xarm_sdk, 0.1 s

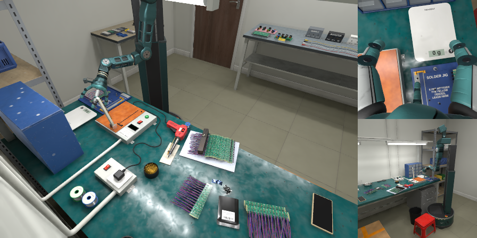R 360 -399 860, 33 -47 -82, -94 -16 -29, 148, tips 0 -83 152, 71 41 153, -72 41 152. Base. Camera 1396 -67 1560, -74 14 -66, 19 98 0
arm.set_servo_cartesian([359.8, -399.3, 860.1, -160.6, -29.9, -90.2])
arm.set_gripper_position(850)
arm.move_thumb(0.0, -82.7, 152.4)
arm.move_index(71.3, 41.1, 152.9)
arm.move_middle(-71.7, 41.4, 152.4)
base.move(0.0, 0.0, 0.0)

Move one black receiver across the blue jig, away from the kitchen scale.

arm.set_servo_cartesian([358.7, -397.5, 858.0, -160.9, -29.4, -90.1])
arm.set_gripper_position(725)
arm.move_thumb(0.0, -70.6, 152.4)
arm.move_index(61.3, 35.1, 152.9)
arm.move_middle(-60.7, 35.4, 152.4)
base.move(-0.3, 0.0, 0.0)
